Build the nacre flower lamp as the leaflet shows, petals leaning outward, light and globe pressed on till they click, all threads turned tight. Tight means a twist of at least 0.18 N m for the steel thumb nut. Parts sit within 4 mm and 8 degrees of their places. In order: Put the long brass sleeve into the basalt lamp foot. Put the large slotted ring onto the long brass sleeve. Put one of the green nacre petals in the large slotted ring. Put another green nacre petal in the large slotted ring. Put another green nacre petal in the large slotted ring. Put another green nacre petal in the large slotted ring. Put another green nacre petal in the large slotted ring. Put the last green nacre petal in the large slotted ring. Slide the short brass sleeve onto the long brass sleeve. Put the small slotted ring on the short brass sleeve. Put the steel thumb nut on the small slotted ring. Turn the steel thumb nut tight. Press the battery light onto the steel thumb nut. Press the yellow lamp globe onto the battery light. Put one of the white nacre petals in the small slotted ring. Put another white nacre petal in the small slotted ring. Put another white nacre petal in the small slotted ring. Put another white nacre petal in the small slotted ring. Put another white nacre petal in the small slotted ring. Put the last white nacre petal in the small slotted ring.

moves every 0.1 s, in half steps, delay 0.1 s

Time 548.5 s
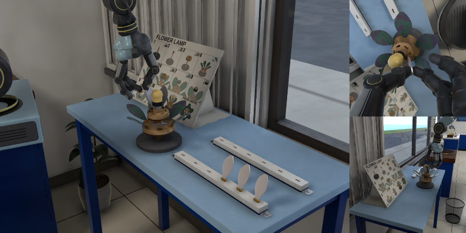C524 R472608561521597508403522490000t500497673i530551678m500517676r470551678e386456522

hold
R500500500
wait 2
R500502498500502498500
R501506496500506498500
R500508498
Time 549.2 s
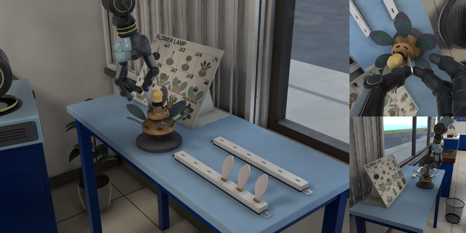C524 R472609560522597509403523491000t500497673i530551678m500517676r470551678e386456522

R500508502
R500506502
R502504502
R502504502
R500504502
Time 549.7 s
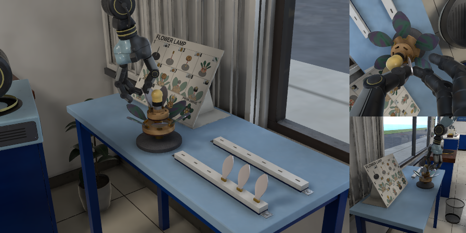C524 R472610560522597508403523493000t500497673i530551678m500517676r470551678e388456523

R498506500501500496500
R496508497501500494500
R494510497501500494500
R496510497
R498510500501500496500
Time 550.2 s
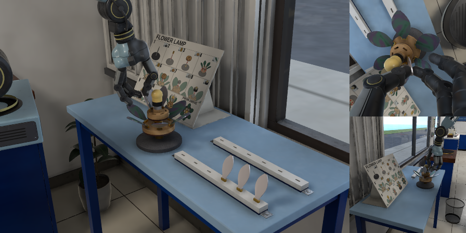C524 R471613560525596509404526493000t500497673i530551678m500517676r470551678e388456523

R498508500
R498504500
hold
hold
Rt500498498m500506499
Rt500497497
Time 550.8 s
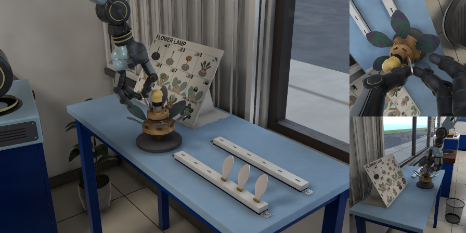C524 R471614560527596509404528493000t500497673i530551678m500517676r470551678e389456524

Rt500495497m500506498
Rt500497499m500507499
Rt500500501m500512502
Rt500502501m500508503
Rt500503501
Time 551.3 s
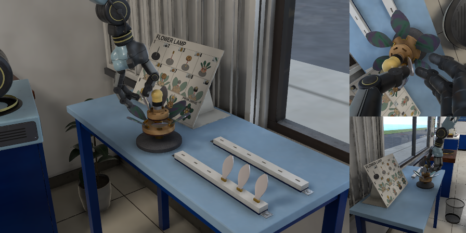C524 R471614560527596509404528493012t500493670i530551678m500528674r470551678e389456524

Rm500501502
hold
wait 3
R498494500
R494486497500502500500
R490474490500508500500
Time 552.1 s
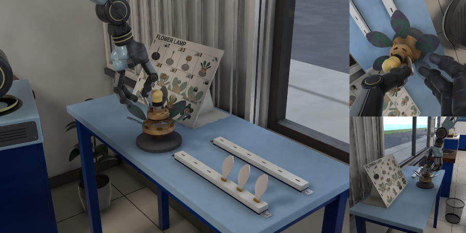C524 R471614560527596509404527493014t500496671i530551678m500533678r470551678e388456523

R487464479500516500500
R489458459502534500500
R495460438502552502500
R508470418502566502500
R523480405502574500500
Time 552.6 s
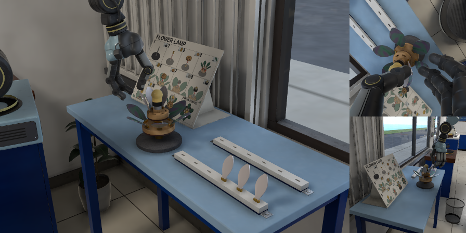C524 R468604551528596504405527517014t500496671i530551678m500533678r470551678e376454517

R538492401502576500500
R550500403500576500500
R563508410500578500500
R570514415500578500500
R577520420500578498500
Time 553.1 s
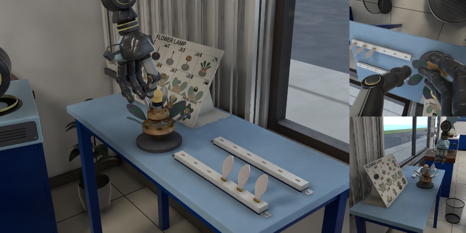C524 R479602525524596488440525576014t500496671i530551678m500533678r470551678e381455517

R584524428498576498500
R588528436498576498500e614530534
R592532441499576496500
R592536451499574496500
R591538459499572496500
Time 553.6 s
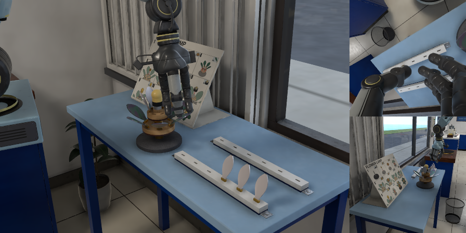C524 R502609506512596476506524597014t500496671i530551678m500533678r470551678e410462524

R591546465499570496500e617560515
R592552472499572496500e618566486
R584560474499566496500e609570481
R569566480498552498500e594568496
R545562488498534498500
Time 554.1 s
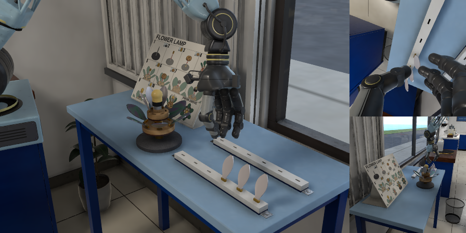C524 R526622497496596473566523571014t500496671i530551678m500533678r470551678e442479525

R524554488499518496500
R508544489501506496500
R497534493
R494524497
R496516497
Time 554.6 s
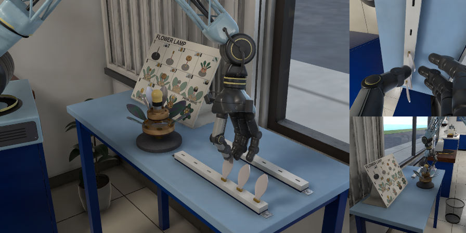C524 R532636494492596473578523558014t500496671i530551678m500533678r470551678e455489526

R498508498500500500500
hold
hold
Rt500504498m500494500
Rm500489499
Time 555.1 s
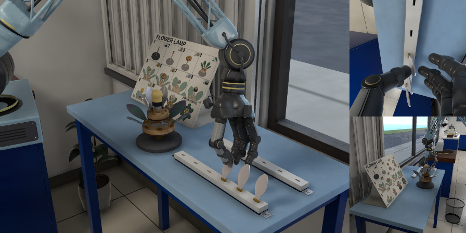C524 R532638493492596473578523559013t500496671i530551678m500532678r470551678e456490526

Rm500488497
Rm500488497
Rm500489497
Rm500489497
Rm500488496
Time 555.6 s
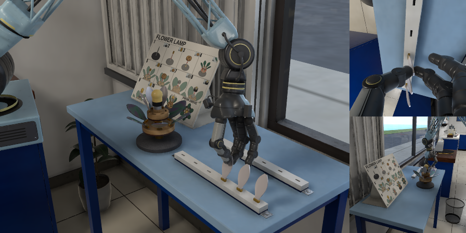C524 R532638493492596473578523559000t500498670i530551678m500520676r470551678e456490526

Rt500501500
hold
Rt500502501
hold
hold
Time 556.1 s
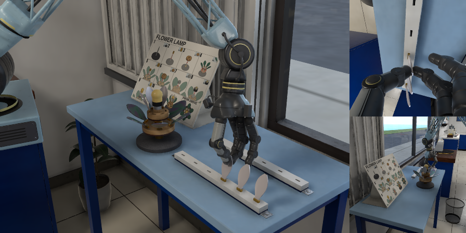C524 R532638493492596473578523559000t500497672i530551678m500518676r470551678e456490526

R500496500
R500490500
R500482500
R500472500500502500500
R500460502500508500500
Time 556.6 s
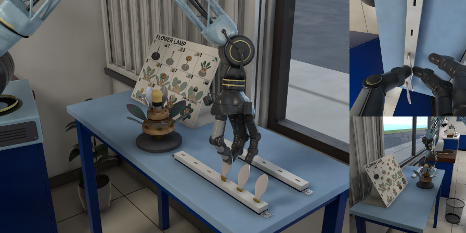C524 R532635493492596473578522559000t500496673i530551678m500518676r470551678e455489526

R501450506500518500500
R497442518500538500500
R491438529500556502500
R479442541500570502500
R462450552500578502500
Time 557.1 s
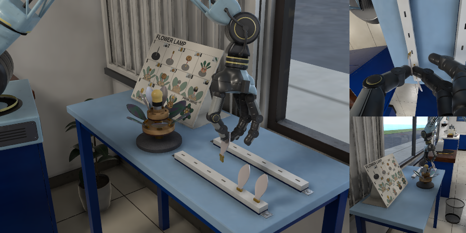C524 R530620498484596477593522529000t500496673i530551678m500517676r470551678e450485528

R449458558500578502500
R443466561500578502500
R441470561500580502500
R439472560500580502500
R437474560502580502500
